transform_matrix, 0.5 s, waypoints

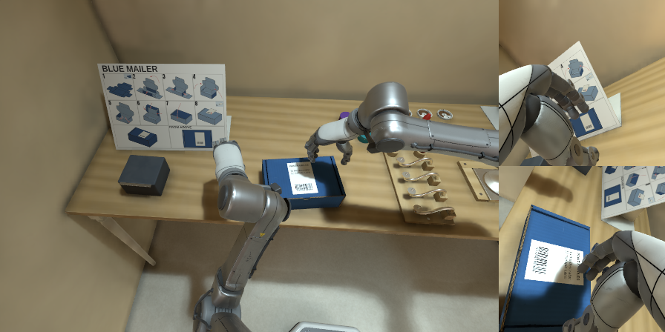R 609 124 153, 1 -19 -98, 28 94 -18, 67, tips 12 11 134, 24 95 135, 6 92 135, -12 92 132. L 561 400 167, 44 16 -88, -82 -32 -47, 48, tips 13 -19 134, 25 -83 135, 6 -83 135, -11 -84 131. Base. Camera 139 299 743, 58 7 -81, 10 -99 -1
right matrix: -0.959 0.283 0.011 0.609 0.276 0.942 -0.192 0.124 -0.065 -0.181 -0.981 0.153; gripper: 0.067; thumb: 0.012 0.011 0.134; index: 0.024 0.095 0.135; middle: 0.006 0.092 0.135; ring: -0.012 0.092 0.132
left matrix: 0.356 -0.823 0.443 0.561 -0.935 -0.316 0.164 0.400 0.005 -0.472 -0.882 0.167; gripper: 0.048; thumb: 0.013 -0.019 0.134; index: 0.025 -0.083 0.135; middle: 0.006 -0.083 0.135; ring: -0.011 -0.084 0.131
base: 0.000 0.000 0.000

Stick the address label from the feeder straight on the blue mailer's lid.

right matrix: -0.734 0.679 -0.005 0.571 0.679 0.733 -0.024 0.006 -0.013 -0.021 -1.000 0.203; gripper: 0.075; thumb: 0.011 0.006 0.134; index: 0.025 0.097 0.135; middle: 0.006 0.096 0.135; ring: -0.012 0.097 0.132
left matrix: 0.357 -0.823 0.441 0.562 -0.934 -0.316 0.165 0.400 0.004 -0.471 -0.882 0.167; thumb: 0.013 -0.020 0.134; middle: 0.006 -0.082 0.135
